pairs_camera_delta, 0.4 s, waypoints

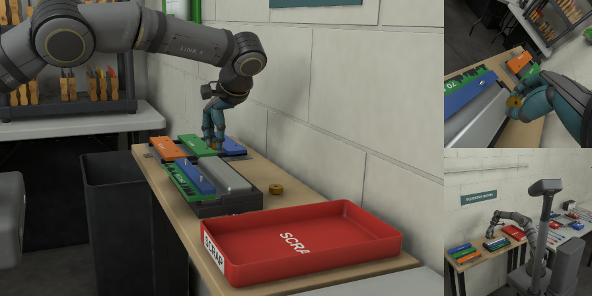R -14 -11 966, 0 96 27, -44 -24 87, 18, tips 12 23 104, 20 53 105, 5 55 105. Base. Camera 342, 0 -96 -27

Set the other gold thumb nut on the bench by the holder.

position x=+63 y=+1 z=+24 rotation rx=+0.0 ry=+55.7 rz=+15.5 grip=-15 thumb thumb_x=+2 thumb_y=+21 thumb_z=-7 index index_x=-2 index_y=-10 index_z=-3 middle middle_x=+0 middle_y=-9 middle_z=-4 | base forward=+0 left=+0 turn_left=+0.0
